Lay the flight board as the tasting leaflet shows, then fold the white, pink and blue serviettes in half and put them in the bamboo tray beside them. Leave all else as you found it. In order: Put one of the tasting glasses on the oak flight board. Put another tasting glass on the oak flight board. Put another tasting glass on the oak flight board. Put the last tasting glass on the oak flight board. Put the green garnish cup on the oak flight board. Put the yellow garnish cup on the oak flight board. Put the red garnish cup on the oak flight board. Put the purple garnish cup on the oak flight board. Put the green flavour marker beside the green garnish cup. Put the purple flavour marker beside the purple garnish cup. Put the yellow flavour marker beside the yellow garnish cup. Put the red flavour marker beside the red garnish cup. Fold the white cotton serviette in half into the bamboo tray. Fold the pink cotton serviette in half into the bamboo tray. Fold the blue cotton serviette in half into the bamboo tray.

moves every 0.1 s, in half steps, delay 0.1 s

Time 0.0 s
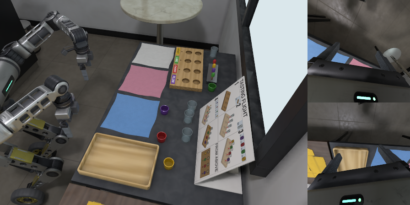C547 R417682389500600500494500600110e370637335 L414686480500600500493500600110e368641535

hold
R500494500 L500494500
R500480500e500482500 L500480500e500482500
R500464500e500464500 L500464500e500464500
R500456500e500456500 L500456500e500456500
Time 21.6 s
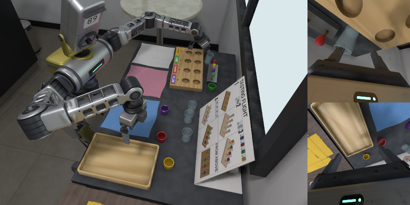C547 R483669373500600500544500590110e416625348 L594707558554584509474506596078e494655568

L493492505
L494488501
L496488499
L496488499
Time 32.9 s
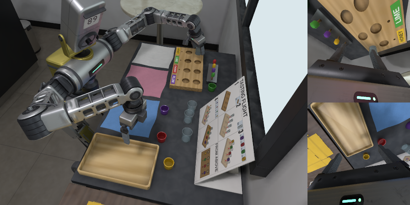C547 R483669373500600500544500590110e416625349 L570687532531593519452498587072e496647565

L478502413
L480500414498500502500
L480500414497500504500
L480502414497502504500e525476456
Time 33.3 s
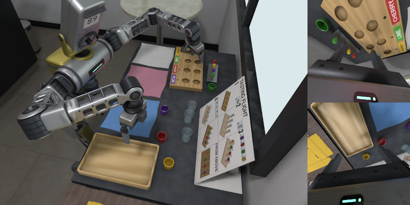C547 R483669373500600500544500590110e416625348 L565687513530594518452499588072e502645557

L480502414e526478452
L479498416498500502500e524484451
L479500416497500504500
L480500414497502504500
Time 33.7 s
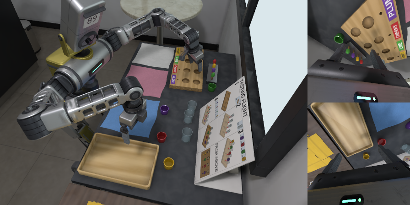C547 R483669373500600500544500590110e416625348 L561687494528595516453499588072e509640546

L478500413
L477502415498500502500
L480502414498500502500e515488434
L480500414497502504500e512486429
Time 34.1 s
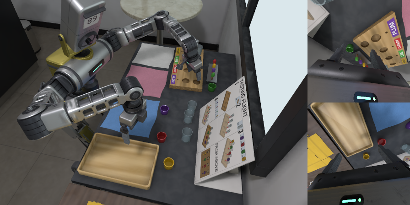C547 R483669373500600500544500590110e416625348 L555687472526595515453499588072e514637528

L480498414
L479500416498500502500
L479502416498500502500
L479506416497502504500
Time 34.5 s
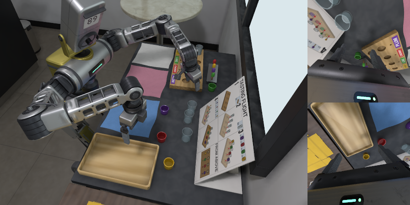C547 R483669373500600500544500590110e416625349 L551687455525596514453499589072e516636516

L483512420
L495530446e498510451
L504546474498500500500e502516478
L507542493
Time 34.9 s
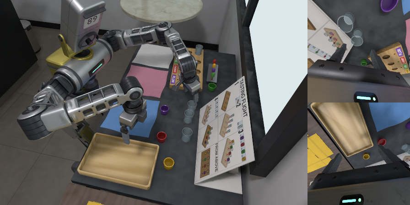C547 R483669373500600500544500590110e416625348 L548692438523596513454499589072e516639500

L506528501
L504514503
hold
hold
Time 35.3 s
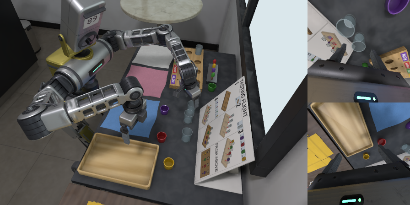C547 R483669373500600500544500590110e416625348 L549697438523597512454500589072e516641501

hold
L502506502
L504516503
L506526503
L508530503
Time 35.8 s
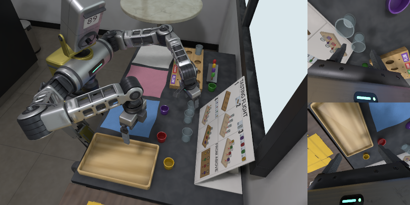C547 R483669373500600500544500590110e416625348 L550700439523597512454500589072e517643501

L507530505
L507530505
L508532503
L508532503
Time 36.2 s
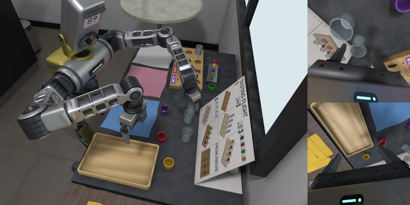C547 R483669373500600500544500590110e416625348 L552707440523597512454500589072e518647501

L505526505
L506518503
L502510502
L500504500
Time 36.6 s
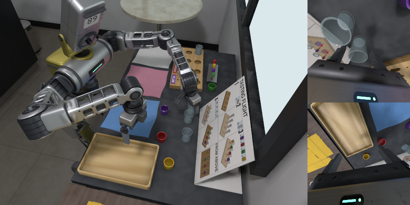C547 R483669373500600500544500590110e416625348 L553712440523597512454500589072e518649502

hold
hold
L500498500500500500496
hold
L500500500500500500496
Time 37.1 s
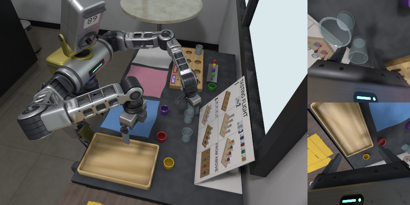C547 R483669373500600500544500590110e416625348 L553712440523597512454500589068e518649502

L500500500
L500500500500500500496
hold
L500500500500500500496
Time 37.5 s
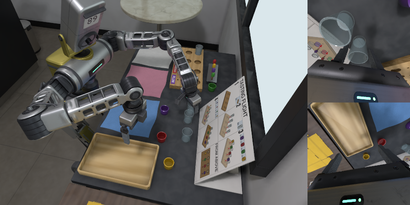C547 R483669373500600500544500590110e416625348 L553712440523597512454500589060e518649502

hold
L500500500500500500496
hold
L500500500500500500496
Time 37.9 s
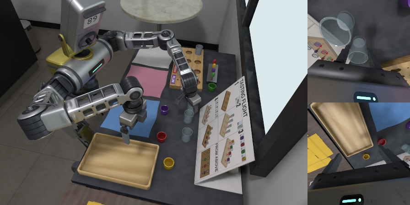C547 R483669373500600500544500590110e416625348 L553712440523597512454500589052e518649502

hold
L500500500500500500496
hold
hold
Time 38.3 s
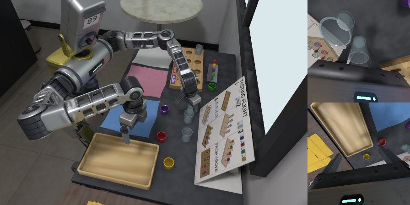C547 R483669373500600500544500590110e416625348 L553712440523597512454500589047e518649502

hold
L500490500500500500496e498488500
L500478500
L500468500
L500460500
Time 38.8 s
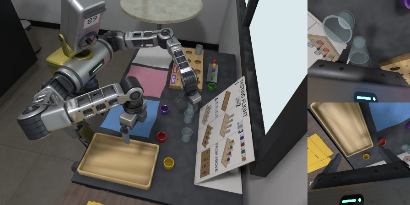C547 R483669373500600500544500590110e416625348 L553708440523597512454500589047e518646502

L500446502
L503440509
L509452532500502500500
L513472557500504500500
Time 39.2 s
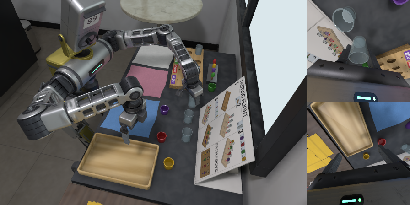C547 R483669373500600500544500590110e416625348 L553697442523597512454500589047e517643503

L516488574500504502500e501490567
L518496576e497492568
L518500576500504500500
L518500576
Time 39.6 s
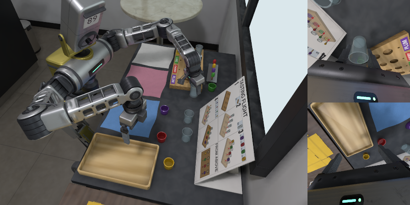C547 R483669373500600500544500590110e416625348 L557695458523597511457500590047e517640517

L518500578502504500500
L518500576502504500500
L518500576
L518498576500504500500e483502556
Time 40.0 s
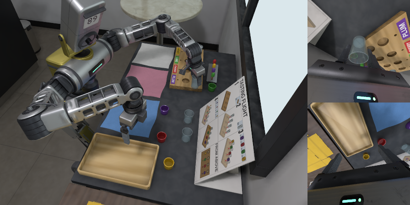C547 R483669373500600500544500590110e416625348 L561695475523597511460500591047e515642531

L518500576
L518500578502504502500
L518500578
L518498576500502500500
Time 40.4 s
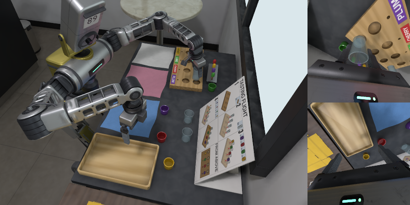C547 R483669373500600500544500590110e416625348 L565695492523597510463499593047e511644544

L518498576500504500500
L518500576502504500500
L518500576502504500500e476506537
L518500576e476504533
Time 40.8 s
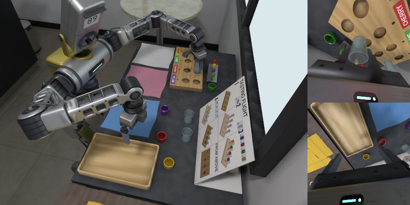C547 R483669373500600500544500590110e416625348 L569695509523597510465498594047e506647553

L518500576500504500500e479508529
L520500576e479510527
L518500576500504500500e482508523
L516500576
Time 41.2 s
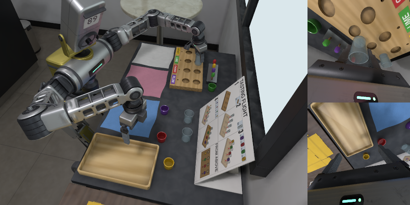C547 R483669373500600500544500590110e416625348 L573695526523597509468499595047e501648560

L517504572502502500500
L516510563502504500500
L511518542
L505526521
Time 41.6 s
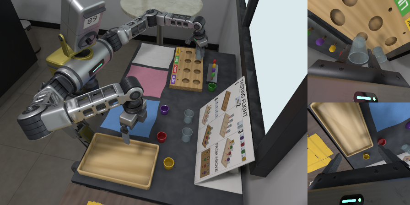C547 R483669373500600500544500590110e416625348 L576697541523597509470498595047e498650564

L501526506
L500522500
L500518498
L500516500
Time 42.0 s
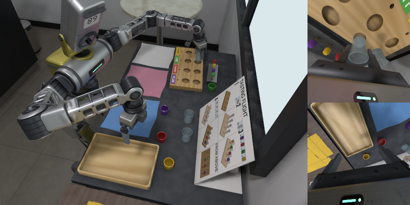C547 R483669373500600500544500590110e416625348 L577702543523597509470498595047e497652565

L498510500
hold
hold
hold
L502506500
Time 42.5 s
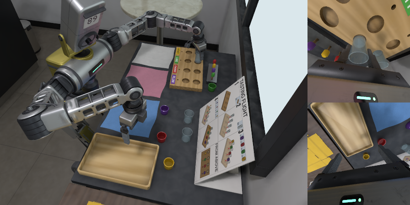C547 R483669373500600500544500590110e416625348 L577704543523597509470498595047e497652565

L500510500
L500512500
L500514500
L500514500
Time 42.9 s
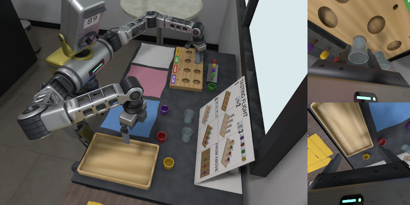C547 R483669373500600500544500590110e416625348 L577707543523597509470498595047e497653565

L500512500
hold
hold
hold
